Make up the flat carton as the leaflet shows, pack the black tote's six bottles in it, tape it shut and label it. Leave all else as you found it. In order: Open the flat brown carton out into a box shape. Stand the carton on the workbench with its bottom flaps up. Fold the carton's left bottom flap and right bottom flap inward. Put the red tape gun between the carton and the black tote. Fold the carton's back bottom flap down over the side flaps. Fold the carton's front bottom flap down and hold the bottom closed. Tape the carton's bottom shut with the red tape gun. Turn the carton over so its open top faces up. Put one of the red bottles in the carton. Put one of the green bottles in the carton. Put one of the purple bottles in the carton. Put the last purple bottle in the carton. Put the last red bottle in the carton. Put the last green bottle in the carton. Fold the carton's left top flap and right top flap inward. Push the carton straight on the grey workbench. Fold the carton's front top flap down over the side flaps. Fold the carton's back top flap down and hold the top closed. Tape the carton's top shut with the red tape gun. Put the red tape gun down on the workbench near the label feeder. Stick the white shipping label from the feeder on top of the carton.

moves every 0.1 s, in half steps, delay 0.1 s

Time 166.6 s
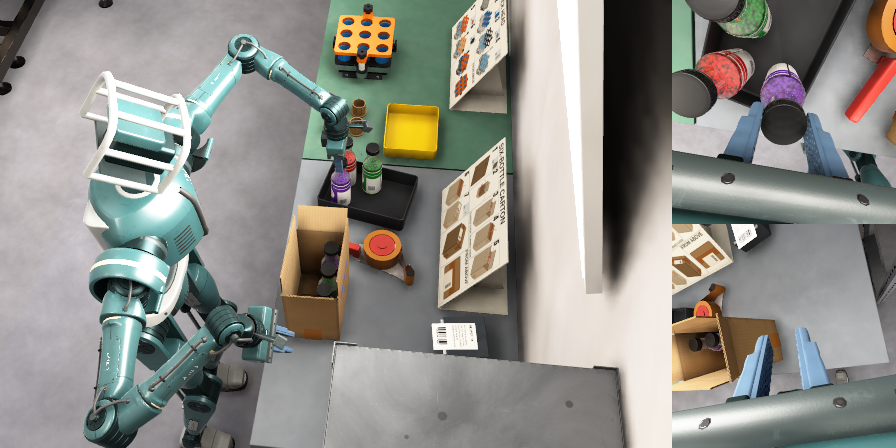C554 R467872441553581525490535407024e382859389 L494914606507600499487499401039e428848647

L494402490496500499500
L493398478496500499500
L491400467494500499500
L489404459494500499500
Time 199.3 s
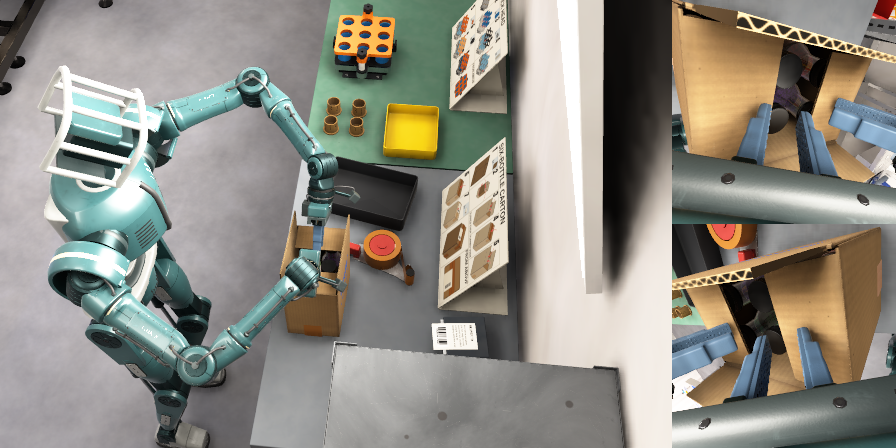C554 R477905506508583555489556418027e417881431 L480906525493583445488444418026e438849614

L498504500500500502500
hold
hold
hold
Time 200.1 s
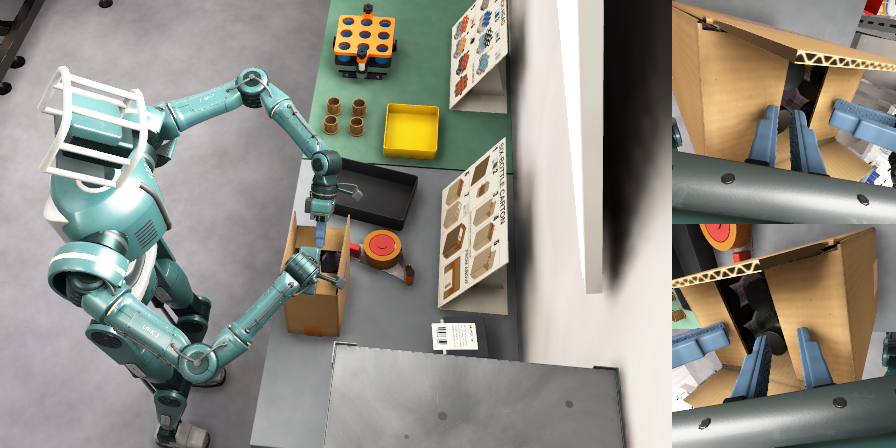C554 R476904508507588548487548413027e419878433 L483905529490576436489436424009e437854618

R490496516479500503500 L525494534479500503500
R490498516477500503540 L522496530481500502500
R490502518474500505534 L514500520487500501500
R489506522472500506540 L506502508
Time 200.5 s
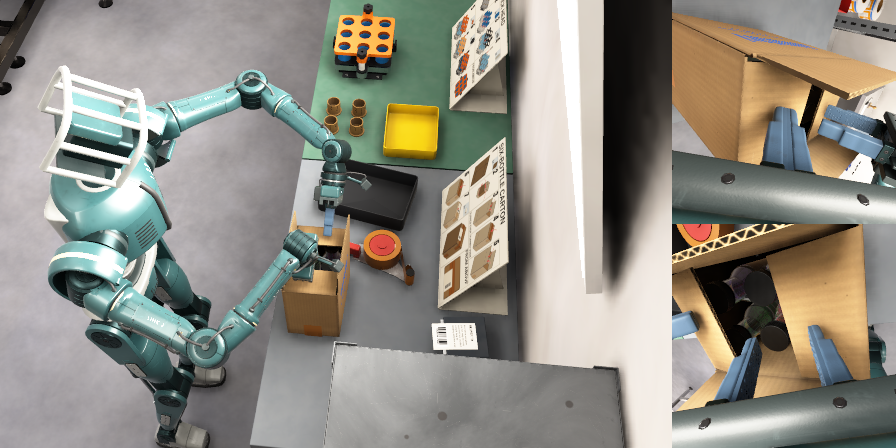C554 R474903512505595531486532406055e424872440 L487904535488567426490425434000e435860622

R488510526468500505539 L503502503
R487510530466500505540 L503500503
R487512530468500505537 L507488506
R490512528474500505500 L510472508
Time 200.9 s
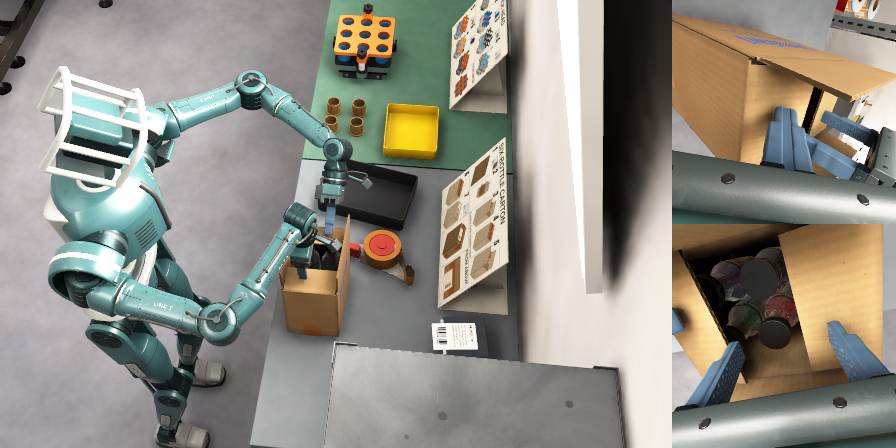C554 R472905517502600507485507401091e429867453 L487903536489567426490426434000e435859622

R495510521485500503500 L518442512501496496500e497470503
L530418513500490492500e497456503
R499504504500498502500 L549416501497484485500e498458498
L564438488496478481500
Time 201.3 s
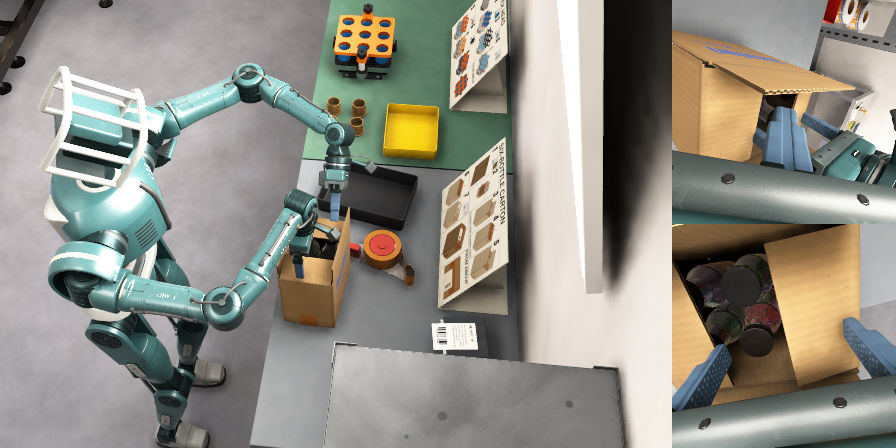C554 R471906519500600499484499401109e431866458 L494888537498567426490426434000e434852623

L567494482497482485500
L553544485
L503552495501508506500
L456534506503518515500
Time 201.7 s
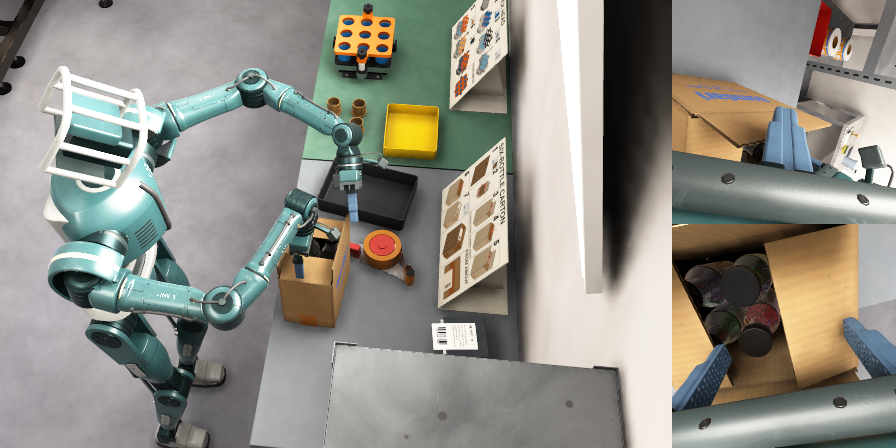C554 R471906519500600499484499401109e431865458 L503892534504566425490426434000e437855617

L433528514502520517500e489508520
L429540513502518517500e489508522
L444552510
L454560502
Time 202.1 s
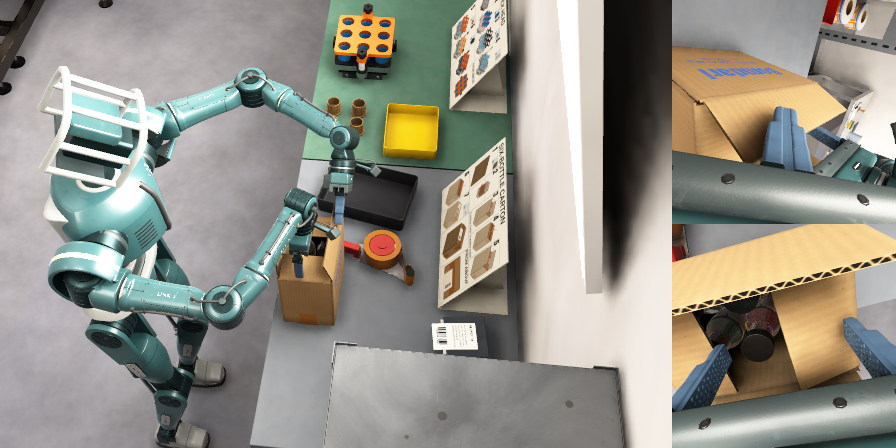C554 R471906520499600498485498401110e431866459 L491897537491566425490425435000e435856622

L473556494
L487538493502502502500
R502504498502500498500 L493520496
hold
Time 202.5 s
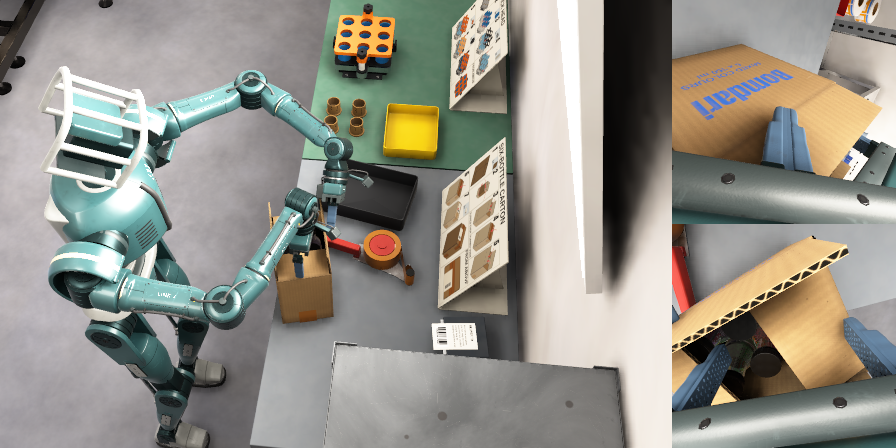C554 R471906520499600499485499401110e431866459 L488906537490567426490426434000e435860623

hold
hold
hold
hold
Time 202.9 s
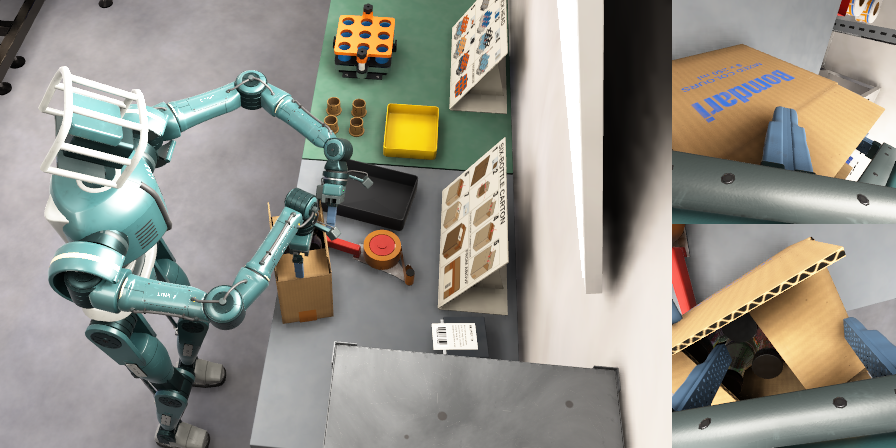C554 R471906520499600499485499401110e431866459 L488906537490567426490426434000e434860623

R502486498e499486494 L512490509
R502466498 L528476521
R502450500 L534460532
R500440502e500452500 L528450541e501492496
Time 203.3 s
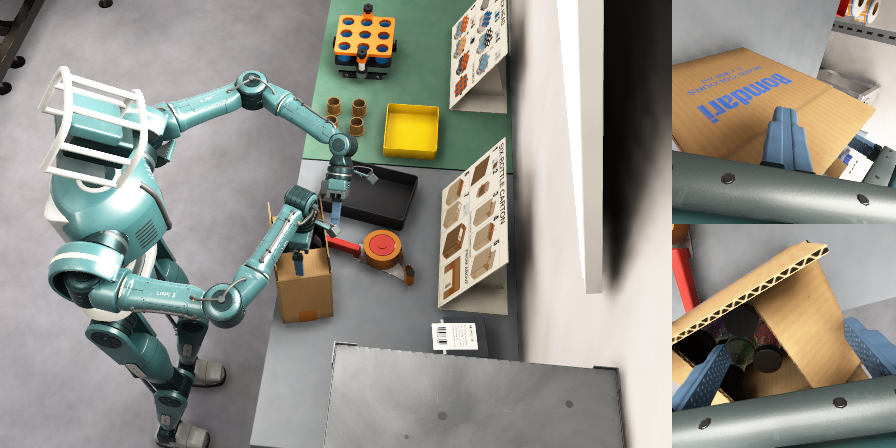C554 R471900520500600500485500401110e431862459 L492901541489567426490426434000e435859622

R500426500e498428500 L523436552e496472507
R501420496501500496460e495428497 L517434563501500496500e490460518
R499444485503494486460e490456471 L505470569507494485500e472476545
R496474472504486474460 L492522570514490474500e452492569
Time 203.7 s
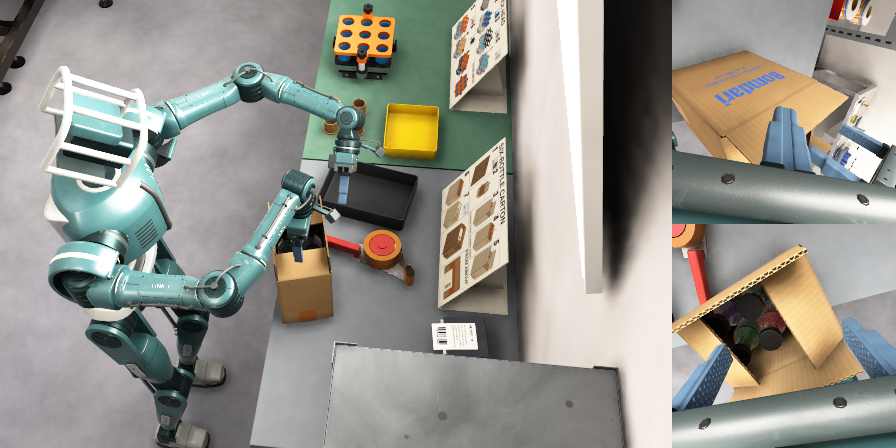C554 R471885518505600501487501401098e430848456 L496890554494569428488428432000e432853627

R494500464505482466460 L481560567520486466500e437506582
R492514463506482462460 L473576564521484460500e429508580
R491520465507482461460 L468582562522484458500
R491518467505480460460 L464578562522484458500
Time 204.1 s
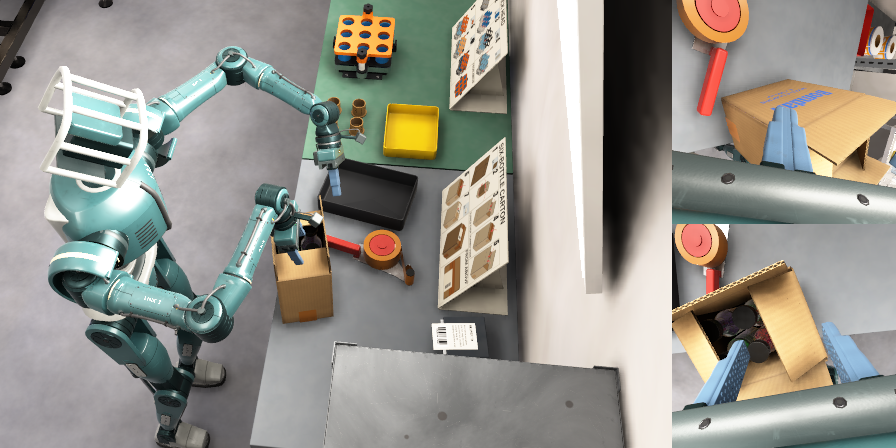C554 R469887511532594507502507400062e424851439 L491905569523577441478445420000e417854644

R492514472504482464460 L460564549521486462500
R493512476505484468460 L459552536518488467500e442502538
R493512476505484470460 L462548531517488469500
R495512478504486472465 L461542518517488471500
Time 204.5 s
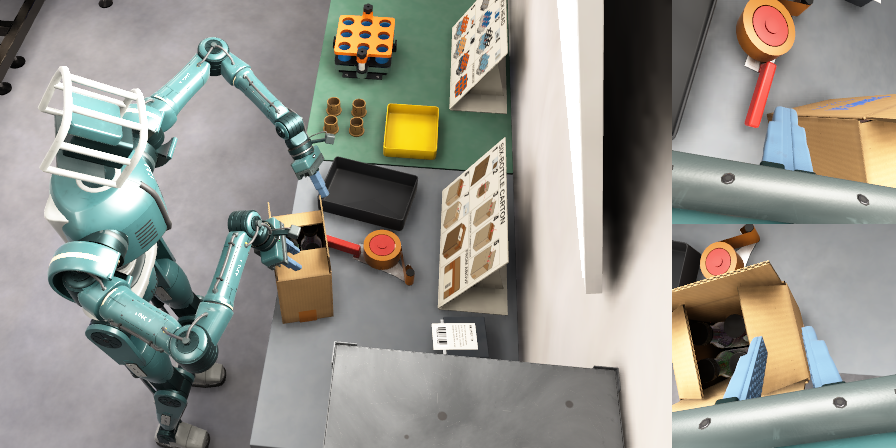C554 R467890504556581517518507402022e417856425 L481919578551575457474466410000e404856653

R494512482504486474500 L460538505514490472500
R496512483504488474500e481510477 L463532502512490472500e475534511
R496514481504488474500e462526459 L462532498514490472500e483542504
R495514478506486475500 L456532484516488473500e498548500
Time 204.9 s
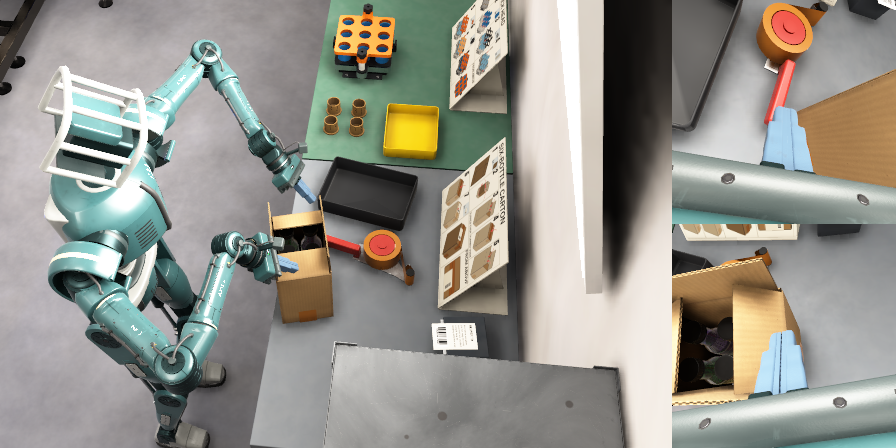C554 R466892501567570523527505404000e409861416 L473926578566568467475479406000e398863656

R495518476506486473500 L449532470515488469500e515556487
R495522476504486472500 L446530457515488469500e531572472
R495526478504486472500 L445528445515488471500e547588455
R496520483503490478500 L456520449510490476500e546576451
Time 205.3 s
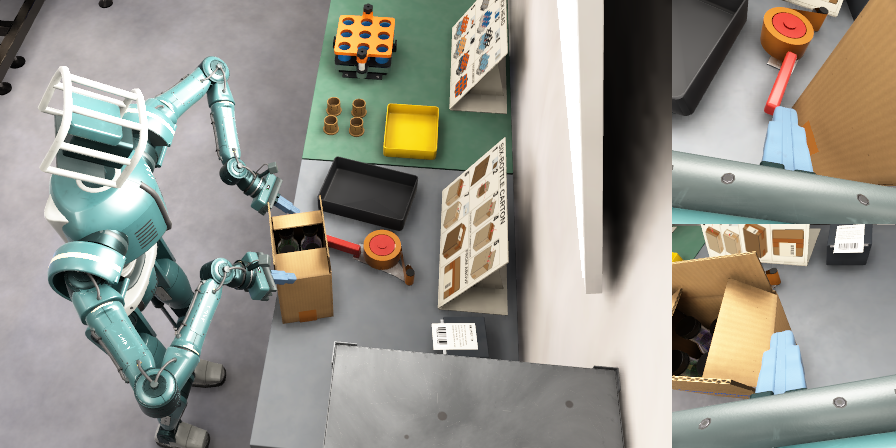C554 R465896496577554533538502408000e397868407 L461933569582554481480495402000e405878650

R499516487503492486500 L469514464506494483500
R499526494 L484508482
R498546498500500498500 L493504494502498498500
R500570500
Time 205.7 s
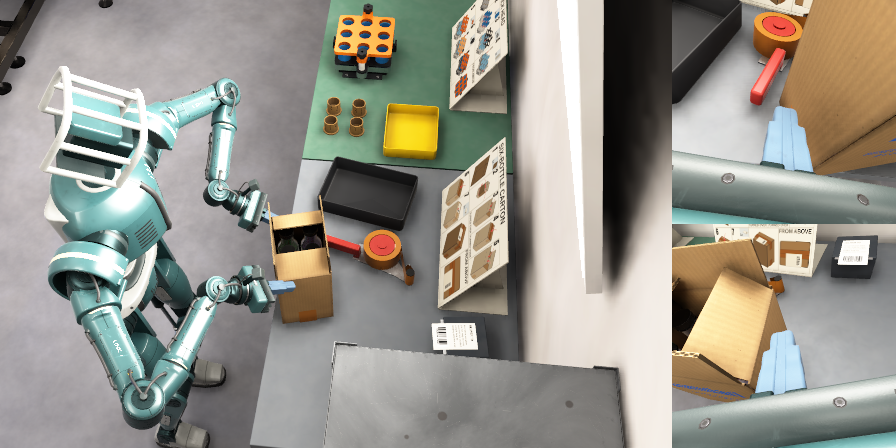C554 R465903494580549536541500409000e392873405 L456935564586548485483500401000e409886644

R500592500
R498602500
R496602501e491548512
R498590502
